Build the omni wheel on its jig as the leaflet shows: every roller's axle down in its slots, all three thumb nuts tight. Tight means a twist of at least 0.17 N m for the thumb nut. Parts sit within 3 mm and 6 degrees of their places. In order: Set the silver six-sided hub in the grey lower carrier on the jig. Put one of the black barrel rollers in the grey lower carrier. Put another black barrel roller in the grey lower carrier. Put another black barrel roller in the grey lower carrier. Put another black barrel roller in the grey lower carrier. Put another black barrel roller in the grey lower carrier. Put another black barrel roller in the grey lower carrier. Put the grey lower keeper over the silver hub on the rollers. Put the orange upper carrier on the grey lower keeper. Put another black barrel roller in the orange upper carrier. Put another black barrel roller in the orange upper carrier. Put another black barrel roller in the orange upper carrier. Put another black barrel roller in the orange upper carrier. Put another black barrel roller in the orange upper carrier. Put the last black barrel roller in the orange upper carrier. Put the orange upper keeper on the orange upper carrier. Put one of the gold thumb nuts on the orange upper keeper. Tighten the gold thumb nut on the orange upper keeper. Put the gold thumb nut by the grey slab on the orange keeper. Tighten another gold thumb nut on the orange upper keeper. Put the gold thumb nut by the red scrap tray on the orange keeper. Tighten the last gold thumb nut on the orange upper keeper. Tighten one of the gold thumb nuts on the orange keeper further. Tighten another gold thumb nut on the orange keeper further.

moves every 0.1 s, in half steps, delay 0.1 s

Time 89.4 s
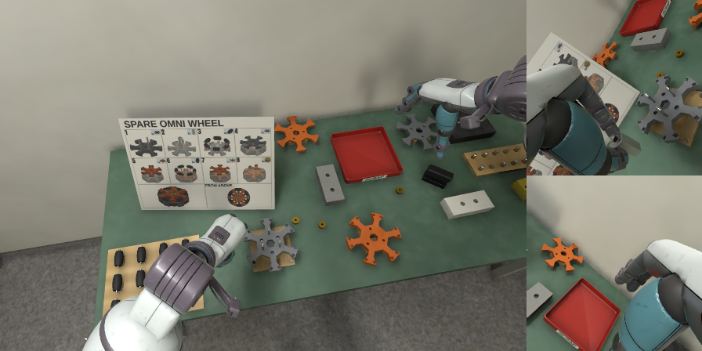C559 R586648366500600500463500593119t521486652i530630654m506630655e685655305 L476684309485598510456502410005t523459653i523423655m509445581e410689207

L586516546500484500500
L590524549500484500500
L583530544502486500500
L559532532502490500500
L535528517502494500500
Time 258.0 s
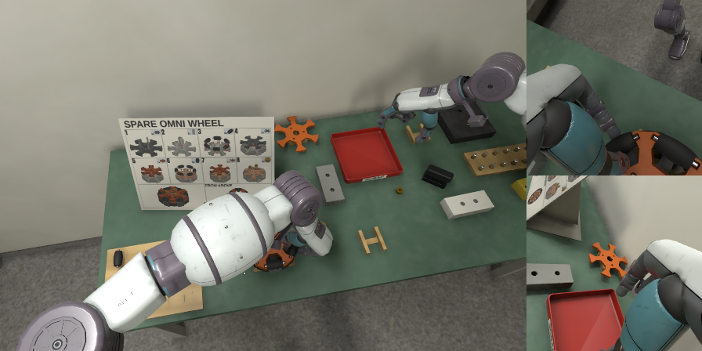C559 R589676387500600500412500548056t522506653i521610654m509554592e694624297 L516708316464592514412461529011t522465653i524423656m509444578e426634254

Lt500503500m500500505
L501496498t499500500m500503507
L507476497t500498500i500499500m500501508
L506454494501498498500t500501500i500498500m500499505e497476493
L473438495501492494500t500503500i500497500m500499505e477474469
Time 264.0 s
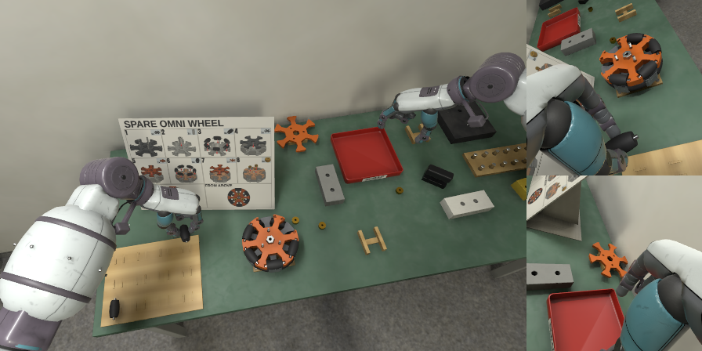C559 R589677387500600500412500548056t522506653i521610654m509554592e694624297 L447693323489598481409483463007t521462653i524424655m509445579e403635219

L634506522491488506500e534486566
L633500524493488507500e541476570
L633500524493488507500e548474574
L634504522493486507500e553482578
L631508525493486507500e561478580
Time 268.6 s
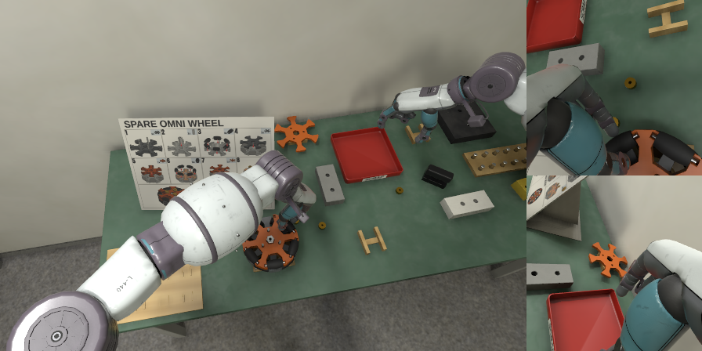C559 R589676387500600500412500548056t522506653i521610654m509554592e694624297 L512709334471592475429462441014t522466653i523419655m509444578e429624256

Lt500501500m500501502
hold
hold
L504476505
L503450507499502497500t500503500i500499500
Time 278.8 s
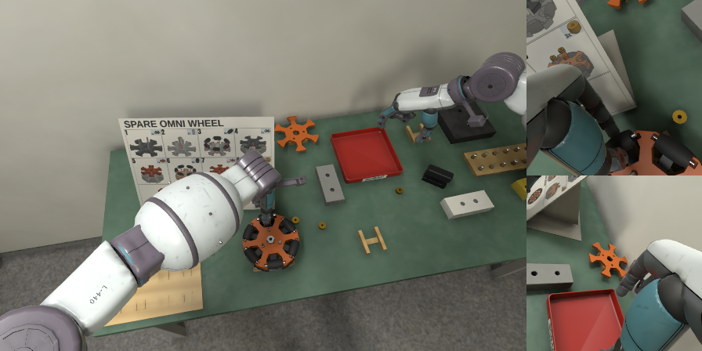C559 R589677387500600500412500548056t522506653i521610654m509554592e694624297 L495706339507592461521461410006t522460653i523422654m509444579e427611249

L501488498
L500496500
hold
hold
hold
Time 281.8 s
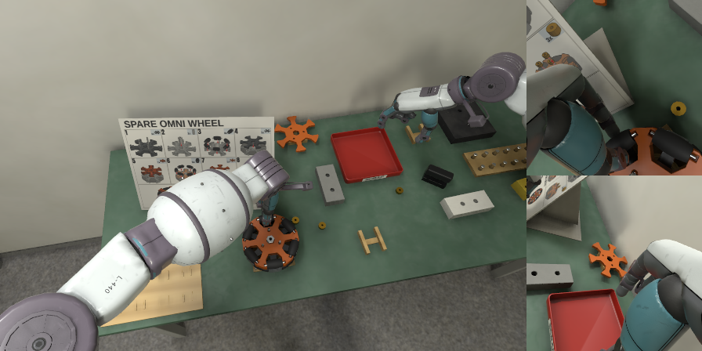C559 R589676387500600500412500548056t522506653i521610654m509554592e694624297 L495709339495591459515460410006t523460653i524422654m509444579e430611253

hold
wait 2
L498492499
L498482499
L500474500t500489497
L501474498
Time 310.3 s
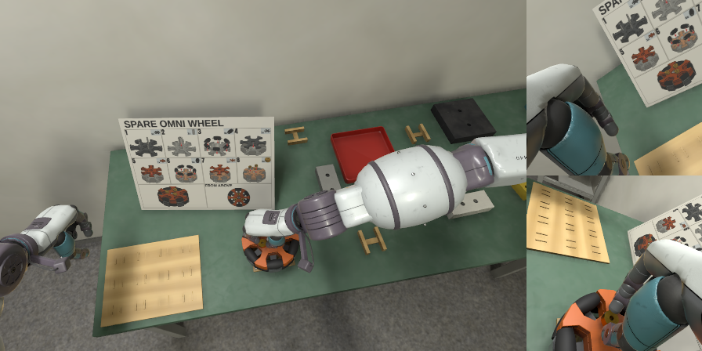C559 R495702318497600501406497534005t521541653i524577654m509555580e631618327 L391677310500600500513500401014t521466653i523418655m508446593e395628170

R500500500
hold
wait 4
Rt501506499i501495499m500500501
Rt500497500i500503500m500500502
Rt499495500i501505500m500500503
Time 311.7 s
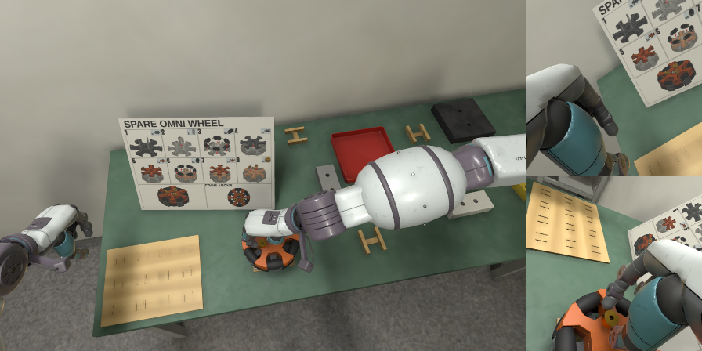C559 R495702318497600501406497534002t506542654i539575655m509555586e631618327 L391677310500600500513500401014t521466653i523418655m508446593e395628170

Rt503509499i497492498
Rt507509499i494491498
Rt508505500i495494499m500500501
Rt507503500
Rt507503500i496495498
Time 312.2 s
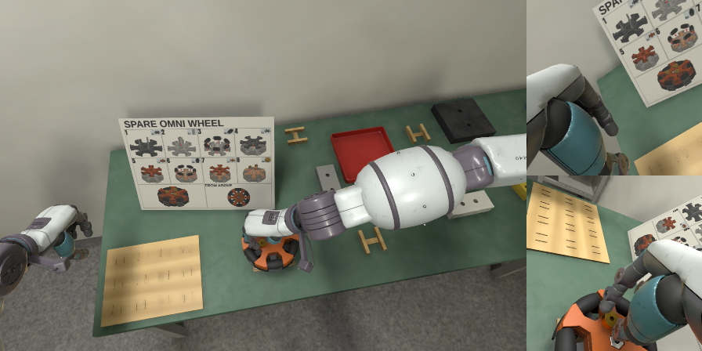C559 R494702318497600501406497534000t508548653i536571655m509555587e631618327 L391677310500600500513500401014t521466653i523418655m508446593e395628170

Rt508503500i495495498
Rt510503499i494496497
Rt511503498i494495497m500500501
Rt511504498i494494497
Rt510505498i495493498
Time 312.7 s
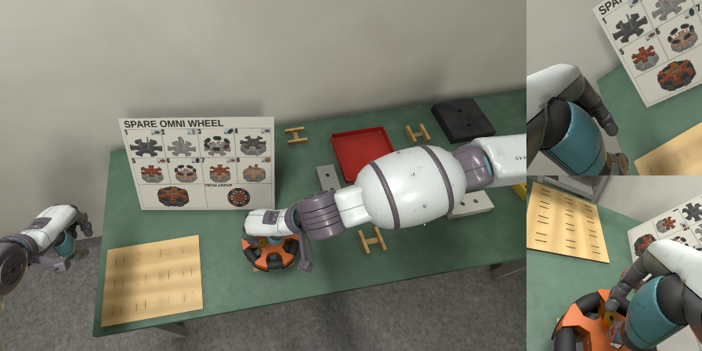C559 R494702318497600501406497534001t514544653i529576655m509555588e631618327 L391677310500600500513500401014t521466653i523418655m508446593e395628170

Rt509506498i497493498
Rt504498500i497501500
Rt503496500i499503500
Rt502495500i500505500
Rt498497500i503503500
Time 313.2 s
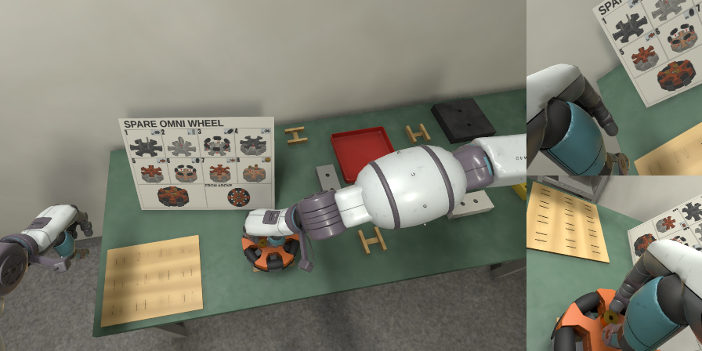C559 R495702318497600501406497534008t520539653i523579655m509555588e631618327 L391677310500600500513500401014t521466653i523418655m508446593e395628170

Rt491500500i509500500
Rt486505500i513495500
Rt486508500i512492500
Rt493508500i506492500
Rt501509500i500492499
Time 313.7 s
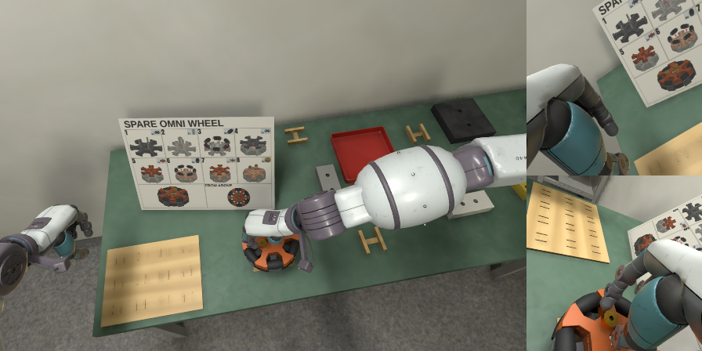C559 R495702318497600501406497534002t505542653i539575655m509555588e631618327 L391677310500600500513500401014t521466653i523418655m508446593e395628170

Rt507509499i496492498
Rt508508499i495491497
Rt507503500i496494498
Rt507502500i496495498
Rt508502500i495495498
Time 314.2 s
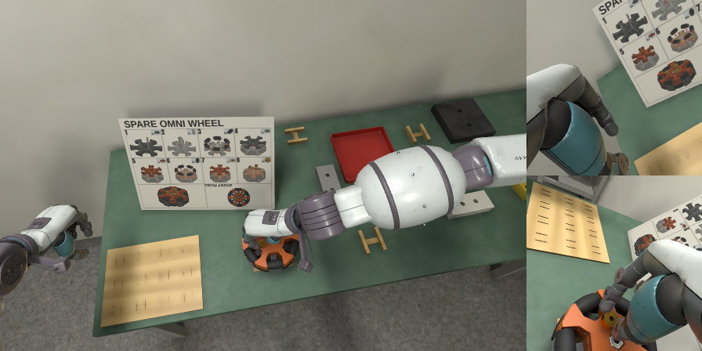C559 R494702318497600501406497534000t508549653i537572655m509555588e631618327 L391677310500600500513500401014t521466653i523418655m508446593e395628170

Rt509502499i494495498
Rt510502498i494495497
Rt510503498i494494497
Rt510505498i495494497
Rt509506498i496493498
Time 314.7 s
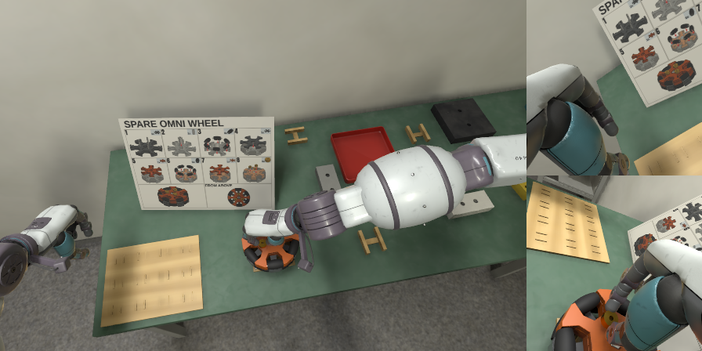C559 R494703318497600501406497534003t516542653i528576655m509555588e631618327 L391677310500600500513500401014t521466653i523418655m508446593e395628170

hold
Rt502498500i498502500
Rt501495500i499505500
Rt499496500i501504500
Rt494498500i506502500
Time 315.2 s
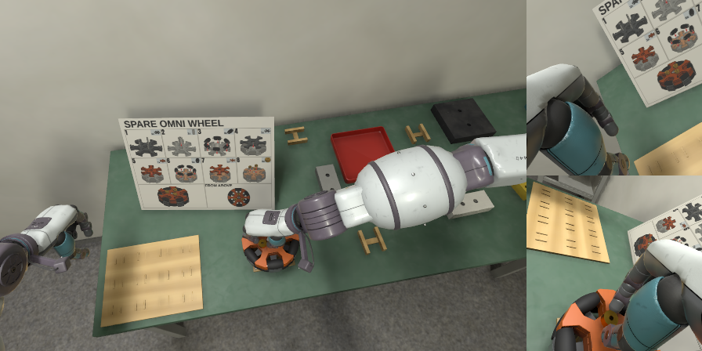C559 R495702318497600501406497534009t520538653i524580655m509555588e631618327 L391677310500600500513500401014t521466653i523418655m508446593e395628170

Rt488503500i512497500
Rt486508500i513493500
Rt490509500i509492500
Rt498509500i503492499
Rt505509499i497492498
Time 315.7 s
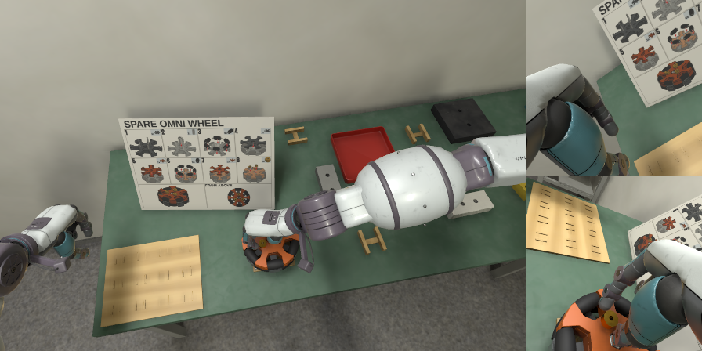C559 R495702318497600501406497534000t505545654i539572655m509555588e631618327 L391677310500600500513500401014t521466653i523418655m508446593e395628170

Rt508509499i495491498
Rt507504500i495494499
R500500500
Rt507502500i496496498
Rt508502499i495496497
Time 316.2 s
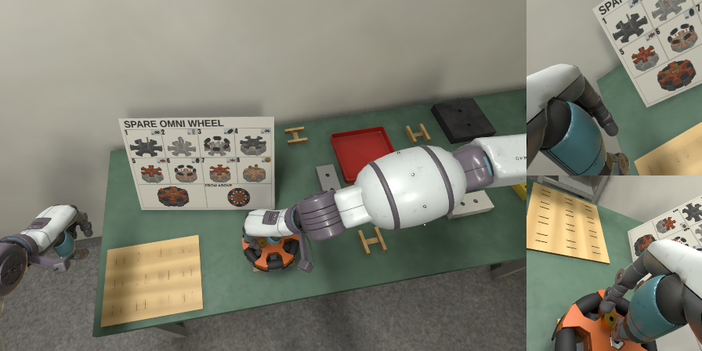C559 R494702318497600501406497534000t508548654i535572655m509555588e631618327 L391677310500600500513500401014t521466653i523418655m508446593e395628170

Rt510502498i494496497
Rt511503498i494496497
Rt511505498i495495498
Rt510506498i495494498
Rt509507498
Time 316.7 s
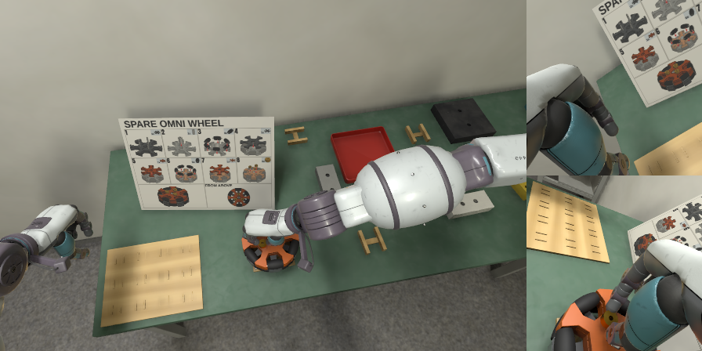C559 R495703318497600501406497534003t516542653i527576655m509555588e631618327 L391677310500600500513500401014t521466653i523418655m508446593e395628170

Rt504498500i498501500
Rt502496500i500504500
Rt501495500i500505500
Rt497497500i504503500
Rt490501500i509499500
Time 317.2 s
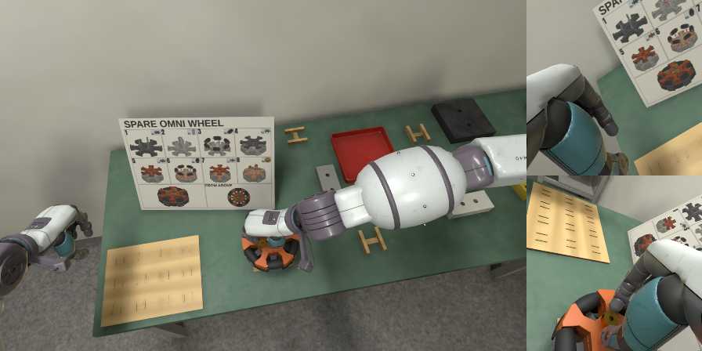C559 R494702318497600501406497534011t520537653i524581655m509555588e631618327 L391677310500600500513500401014t521466653i523418655m508446593e395628170

Rt486506500i513494500
Rt487509500i512492500
Rt494509500i505492500
Rt502509500i499492499
Rt508509499i495491498
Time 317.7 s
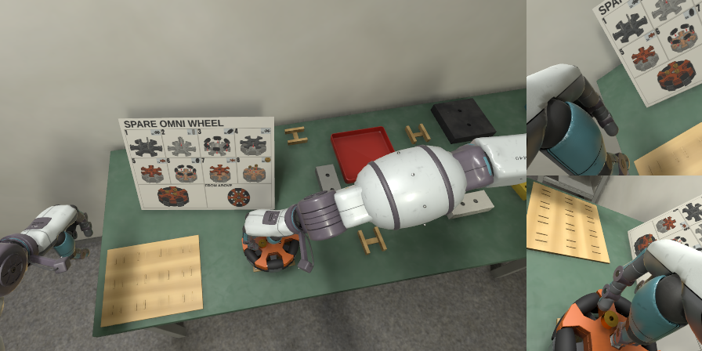C559 R494702318497600501406497534000t505547654i539572655m509555588e631618327 L391677310500600500513500401014t521466653i523418655m508446593e395628170

Rt509506499i495493498
Rt507504499i496495498
Rt507503500i496495498
Rt508503500i496495498
Rt509503499i495495498
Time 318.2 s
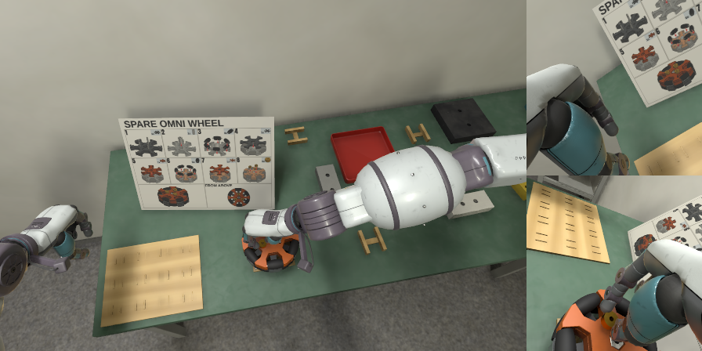C559 R494702318497600501406497534000t510547654i535573655m509555588e631618327 L391677310500600500513500401014t521466653i523418655m508446593e395628170

Rt510503498i494495497
Rt510504498i493495497
Rt510505498i494494498
Rt509507498i496493498
Rt504499500i497501500
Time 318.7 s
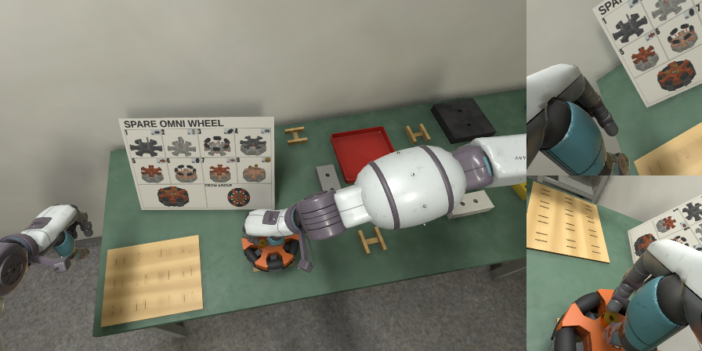C559 R495703318497600501406497534004t519541654i525577655m509555588e631618327 L391677310500600500513500401014t521466653i523418655m508446593e395628170

Rt502497500i499503500
Rt501496500i500505500
Rt498497499i502503499
Rt492500500i507500500
Rt487504500i512496500
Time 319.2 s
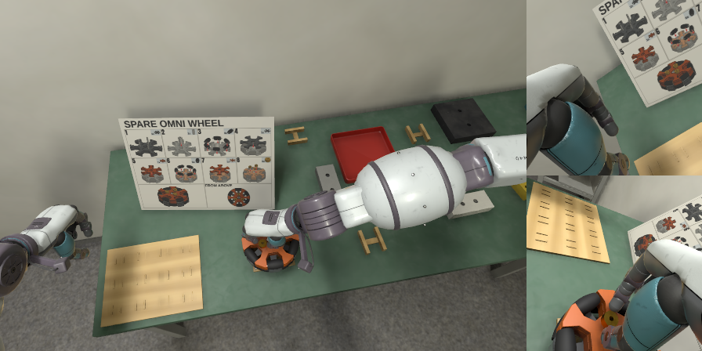C559 R494702318497600501406497534011t519537653i525581654m509555588e631618327 L391677310500600500513500401014t521466653i523418655m508446593e395628170

Rt486508500i513493500
Rt491509500i508492500
Rt499509499i501492499
Rt506509499i496492498
Rt508508499i495492498
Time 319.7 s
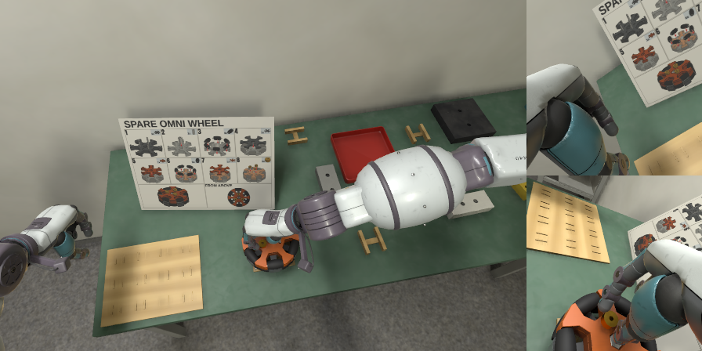C559 R494702318497600501406497534000t507549653i538571654m509555588e631618327 L391677310500600500513500401014t521466653i523418655m508446593e395628170

Rt507503500i496495499
Rt507502500
Rt508502500i496496498
Rt509502499i495496498
Rt510503499i494496498
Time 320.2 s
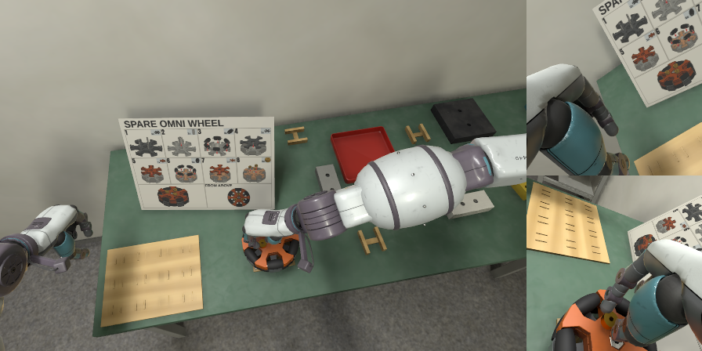C559 R494702318497600501406497534000t509547653i534572655m509555588e631618327 L391677310500600500513500401014t521466653i523418655m508446593e395628170

Rt511504498i494495497
Rt511505498i494494497
Rt510506498i495494498
Rt508507498
Rt504498500i499502500
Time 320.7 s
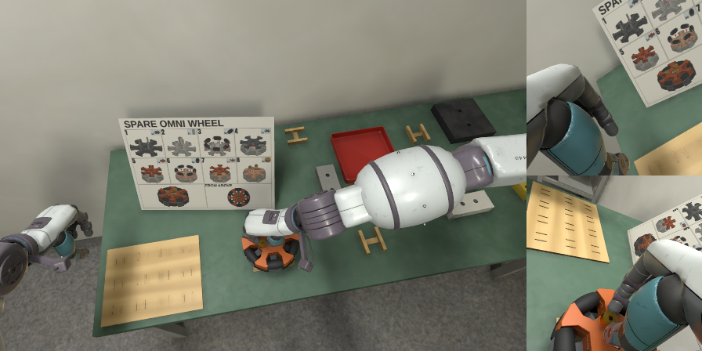C559 R495703318497600501406497534004t519542653i524576655m509555588e631618327 L391677310500600500513500401014t521466653i523418655m508446593e395628170

Rt502495500i500505500
R499500497t501495500i501505500
Rt495498500i505502500
Rt489502500i511498500
Rt485507500i513493500
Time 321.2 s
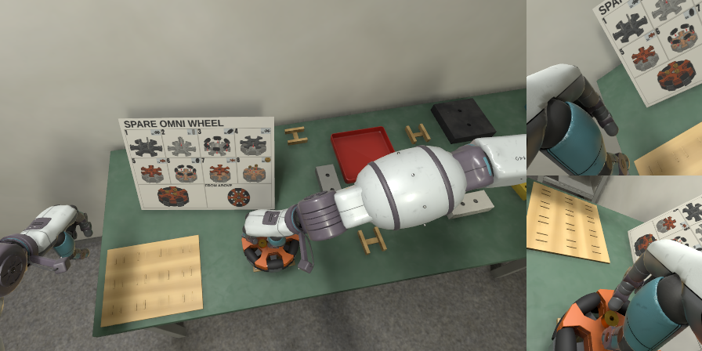C559 R494703318497600501406497534011t517537653i528581655m509555588e631618327 L391677310500600500513500401014t521466653i523418655m508446593e395628170

Rt488508500i510492500
Rt496509499i503492499
Rt504509499i498492498
Rt508509499i495491498
Rt508504500i495493498
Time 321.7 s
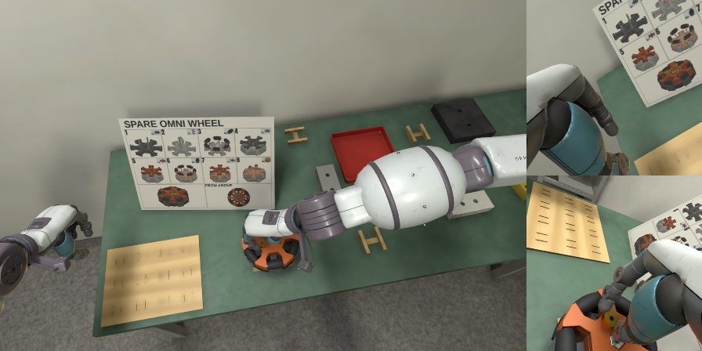C559 R494703318497600501406497534000t507549653i538571654m509555588e631618327 L391677310500600500513500401014t521466653i523418655m508446593e395628170

Ri496494498
Rt508502500i496495498
Rt508502500i495495498
Rt509502499i494495498
Rt510503498i494495497
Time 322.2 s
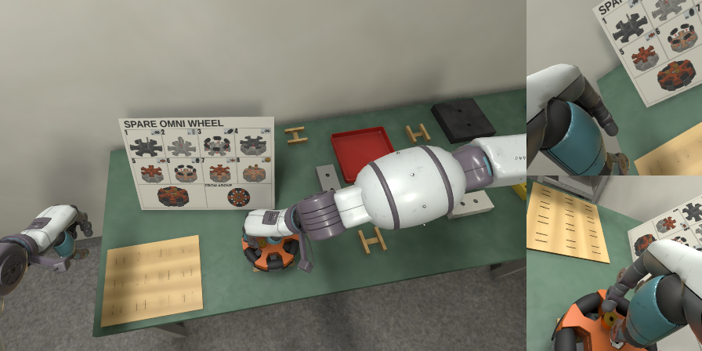C559 R494703318497600501406497534000t510546653i533574655m509555588e631618327 L391677310500600500513500401014t521466653i523418655m508446593e395628170

Rt511504498i495494497
Rt510505498i495493497
Rt508507498
Rt503499500i497501500
Rt502497500i499503500
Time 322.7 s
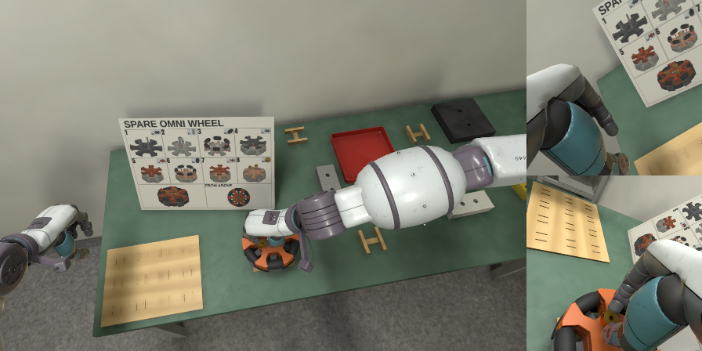C559 R495703318497600501406497534005t519540653i524577655m509555588e631618327 L391677310500600500513500401014t521466653i523418655m508446593e395628170

Rt501495500i500505500
Rt498497500i503503500
Rt492500500i509500500
Rt487505500i513495500
Rt486509500i512492500
